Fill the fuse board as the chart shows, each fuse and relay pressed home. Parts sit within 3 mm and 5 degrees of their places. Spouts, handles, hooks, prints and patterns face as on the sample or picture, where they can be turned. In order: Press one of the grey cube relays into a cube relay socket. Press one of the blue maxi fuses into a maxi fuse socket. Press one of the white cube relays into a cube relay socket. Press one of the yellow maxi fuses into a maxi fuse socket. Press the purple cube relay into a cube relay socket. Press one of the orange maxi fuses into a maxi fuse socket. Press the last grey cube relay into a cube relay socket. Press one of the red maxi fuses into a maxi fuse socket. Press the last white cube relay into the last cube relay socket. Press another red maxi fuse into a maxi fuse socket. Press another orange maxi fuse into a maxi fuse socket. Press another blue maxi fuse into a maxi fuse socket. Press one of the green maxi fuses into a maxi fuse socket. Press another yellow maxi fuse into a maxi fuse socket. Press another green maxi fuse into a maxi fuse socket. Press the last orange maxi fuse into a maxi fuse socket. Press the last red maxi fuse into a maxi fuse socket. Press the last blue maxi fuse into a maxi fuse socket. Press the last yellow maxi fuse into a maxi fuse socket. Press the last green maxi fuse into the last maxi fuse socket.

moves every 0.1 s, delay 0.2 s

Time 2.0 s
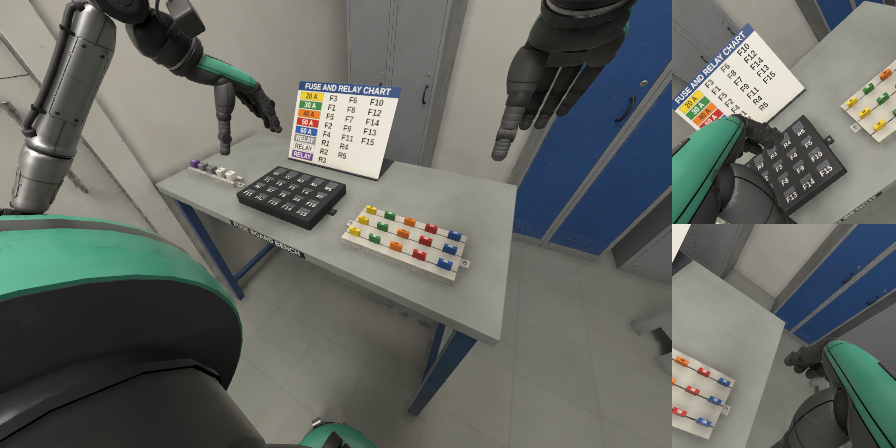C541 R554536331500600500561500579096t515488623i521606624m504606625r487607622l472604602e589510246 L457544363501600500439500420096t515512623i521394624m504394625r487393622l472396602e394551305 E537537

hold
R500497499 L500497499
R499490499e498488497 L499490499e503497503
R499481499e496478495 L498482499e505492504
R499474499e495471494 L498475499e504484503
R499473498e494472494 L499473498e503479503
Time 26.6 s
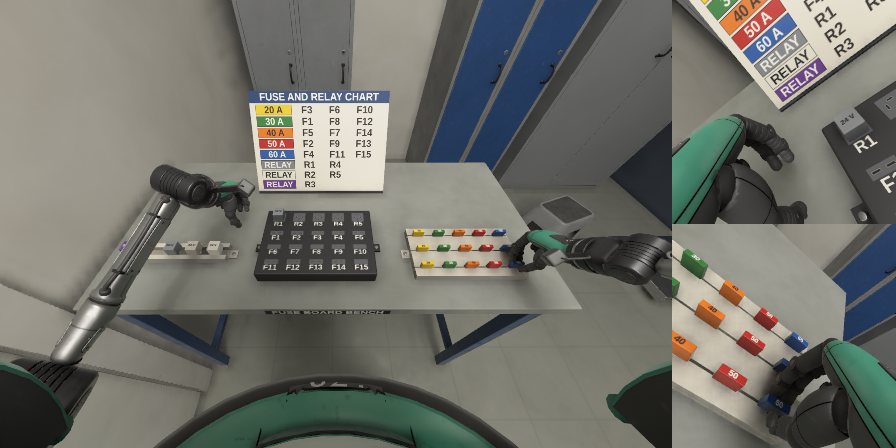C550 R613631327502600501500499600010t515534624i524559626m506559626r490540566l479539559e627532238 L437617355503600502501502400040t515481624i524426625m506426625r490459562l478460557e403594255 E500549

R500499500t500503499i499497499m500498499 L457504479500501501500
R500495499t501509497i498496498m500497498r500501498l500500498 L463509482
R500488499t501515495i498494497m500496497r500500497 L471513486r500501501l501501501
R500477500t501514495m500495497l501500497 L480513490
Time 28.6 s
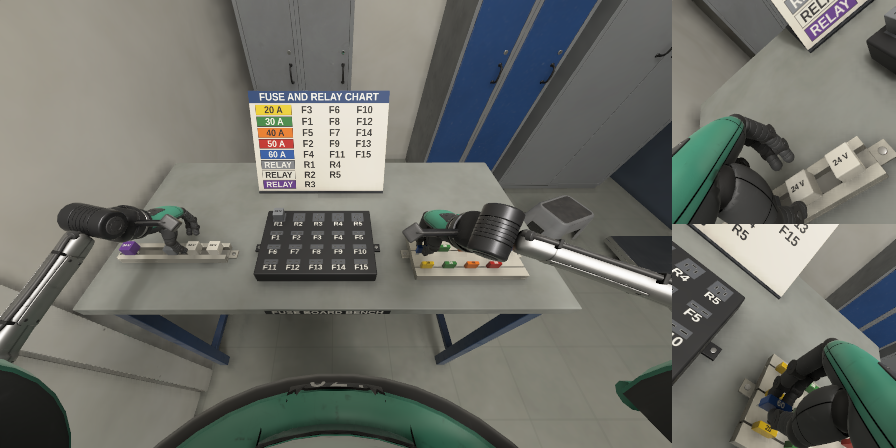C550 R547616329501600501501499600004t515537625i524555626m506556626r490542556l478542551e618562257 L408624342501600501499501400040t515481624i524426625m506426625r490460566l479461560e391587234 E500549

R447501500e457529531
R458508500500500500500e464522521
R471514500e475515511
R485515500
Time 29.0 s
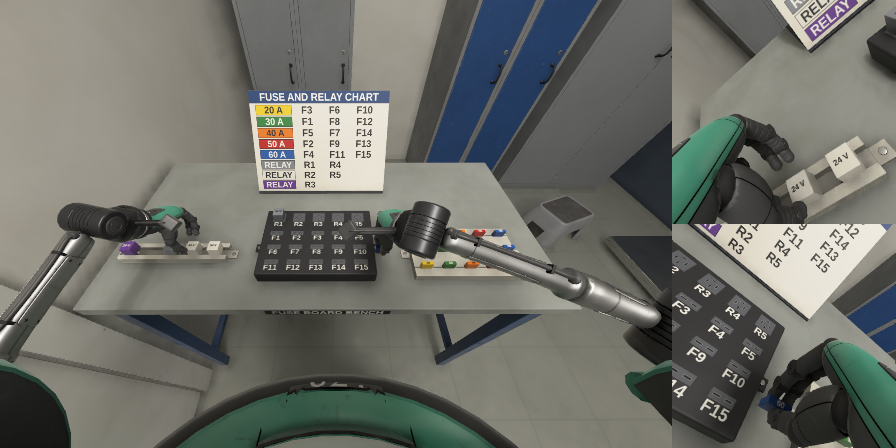C550 R523616329502600500501500600004t515537625i524555626m506556626r490542556l478542551e601577272 L408624342501600501499501400040t515481624i524426625m506426625r490460566l479461560e391587234 E500549

R495512500
R500507500
hold
hold
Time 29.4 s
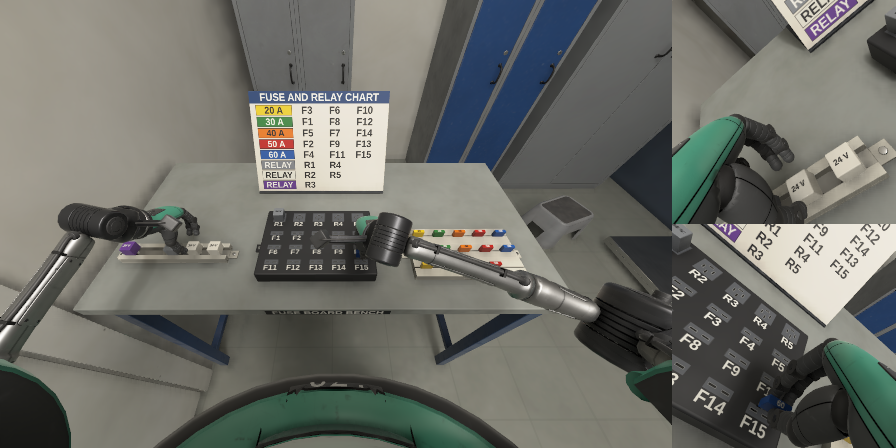C550 R515622329502600500501500600004t515537625i524555626m506556626r490542556l478542551e594582275 L408624342501600501499501400040t515481624i524426625m506426625r490460566l479461560e391587234 E500549

hold
R500501499498501500500
R500503499497503501500
R500504500
R501504501
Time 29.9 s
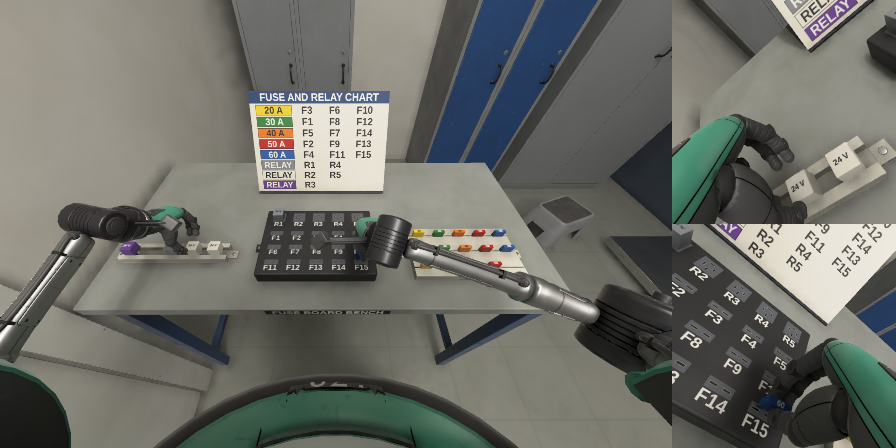C550 R515623329502600499501501600004t515537625i524555626m506556626r490542556l478542551e594582275 L408624342501600501499501400040t515481624i524426625m506426625r490460566l479461560e391587234 E500549

R501504501
R502504501
R501506500
R500507499
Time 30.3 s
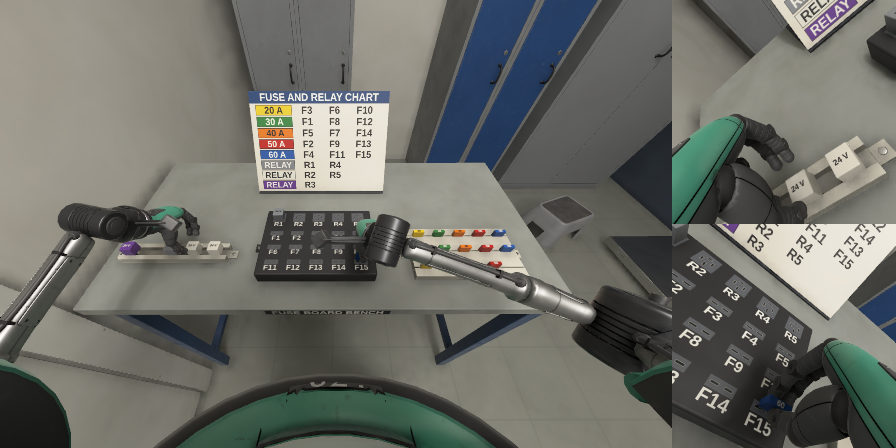C550 R515624329501600498504502600004t515537625i524555626m506556626r490542556l478542551e593583274 L408624342501600501499501400040t515481624i524426625m506426625r490460566l479461560e391587234 E500549

R500506499
hold
hold
R500506500t503522491i497489496m499490495r500501500
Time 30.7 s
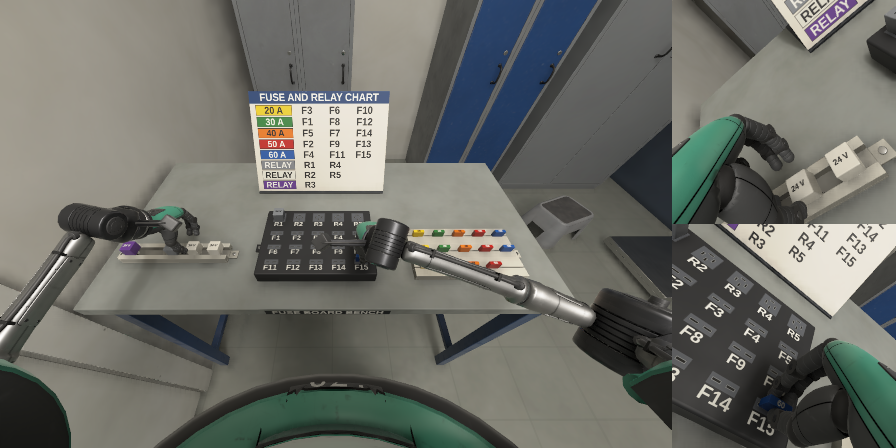C550 R515626330501600498504502600004t515537625i524555626m506556625r490542556l478542551e594584274 L408624342501600501499501400040t515481624i524426625m506426625r490460566l479461560e391587234 E500549

R500510500t505531485i496484493m499485492
R501512499t505532485
R501514499
R501512500i497484493
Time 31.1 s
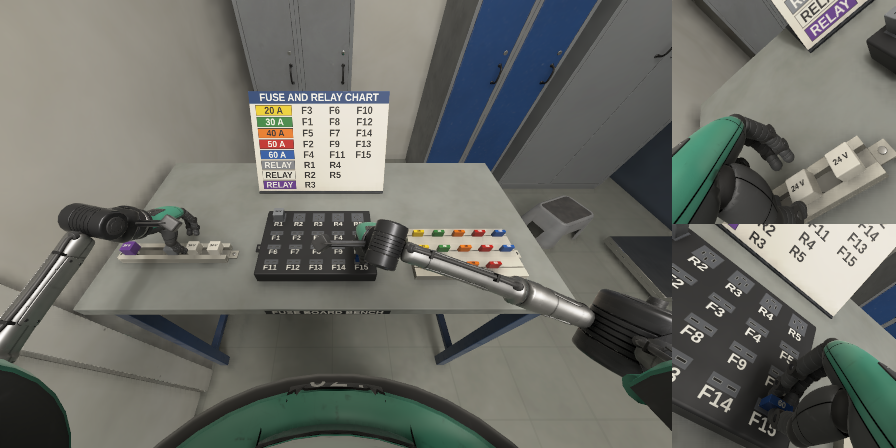C550 R515627330500600498503502600003t515537624i524555626m505556625r490543556l478542551e593584274 L408624342501600501499501400040t515481624i524426625m506426625r490460566l479461560e391587235 E500549

Rt504531485
R501507500498500499500
R501503500
R500500500
